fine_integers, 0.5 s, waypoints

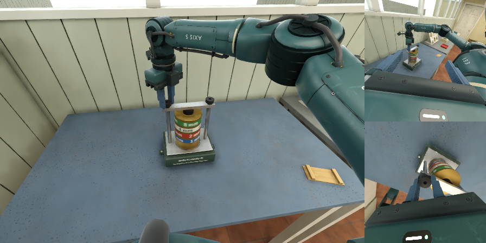R 564 -23 254, -1 -1 -100, 64 -76 0, 29. L 239 270 491, 50 -85 -16, -86 -50 -3, 110. Base. Head -8 40. Camera 113 -12 547, 76 -11 -64, -14 -99 0
56412,-2344,25351,29482,10759,-188,2878,23882,27037,49124,17273,-10287,14981,11000,0,0,0,-1386,6995

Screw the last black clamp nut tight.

56392,-2311,25341,30661,-6246,71,1470,23881,27079,49114,17270,-10285,14984,11000,17,-10,0,-1383,6994
